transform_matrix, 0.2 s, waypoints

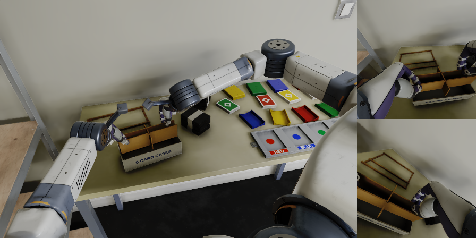R 609 -3 123, 11 3 -99, 93 -36 9, 0, tips 15 41 124, 23 53 125, 7 53 125, -10 43 56, -22 42 51. L 630 157 122, -5 -49 -87, -99 10 0, 0, tips 17 -41 124, 19 -53 125, 6 -45 63, -10 -43 56, -22 -42 51. Base. Camera 69 378 671, 60 -49 -63, -65 -76 -3
right matrix: 0.353 0.929 0.111 0.609 0.933 -0.358 0.034 -0.003 0.072 0.091 -0.993 0.123; gripper: 0.000; thumb: 0.015 0.041 0.124; index: 0.023 0.053 0.125; middle: 0.007 0.053 0.125; ring: -0.010 0.043 0.056; little: -0.022 0.042 0.051
left matrix: -0.090 -0.995 -0.051 0.630 -0.865 0.104 -0.491 0.157 0.494 0.000 -0.869 0.122; gripper: 0.000; thumb: 0.017 -0.041 0.124; index: 0.019 -0.053 0.125; middle: 0.006 -0.045 0.063; ring: -0.010 -0.043 0.056; little: -0.022 -0.042 0.051
base: 0.000 0.000 0.000

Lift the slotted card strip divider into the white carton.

right matrix: 0.344 0.932 0.114 0.610 0.936 -0.350 0.038 -0.003 0.075 0.094 -0.993 0.122; thumb: 0.017 0.059 0.116; index: 0.022 0.045 0.122; middle: 0.005 0.042 0.119; ring: -0.011 0.044 0.055
left matrix: -0.084 -0.995 -0.045 0.630 -0.865 0.095 -0.492 0.158 0.494 -0.002 -0.869 0.120; thumb: 0.021 -0.059 0.117; index: 0.020 -0.034 0.117; little: -0.022 -0.042 0.050
